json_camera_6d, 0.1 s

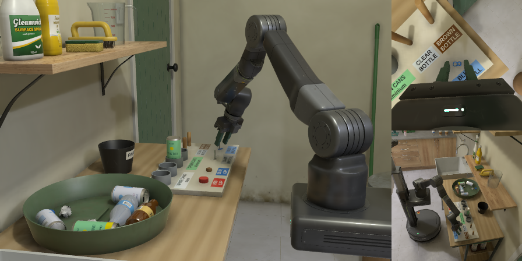R 104 46 1825, -29 79 54, 75 -16 64, 34. Base. Camera 538, -1 -97 -24
{"arm": {"position": [0.104, 0.046, 1.825], "rotation": [-0.592, -0.593, 0.545, 0.752, -0.163, 0.639], "gripper": 0.034}, "base": [0.000, 0.000, 0.000]}

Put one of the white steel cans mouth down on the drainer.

{"arm": {"position": [0.106, 0.028, 1.810], "rotation": [-0.592, -0.593, 0.545, 0.752, -0.163, 0.639], "gripper": 0.034}, "base": [0.000, 0.000, 0.000]}
